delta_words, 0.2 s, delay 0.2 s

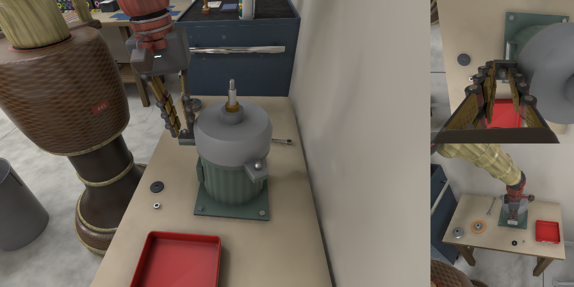R -87 283 391, 9 100 -2, 100 -9 -3, 20. Camera 1191, -4 66 75, 100 6 0

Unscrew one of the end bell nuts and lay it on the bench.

R right 2 down 1 near 1 tipaway 5 cw 53 tipright 1 open 1
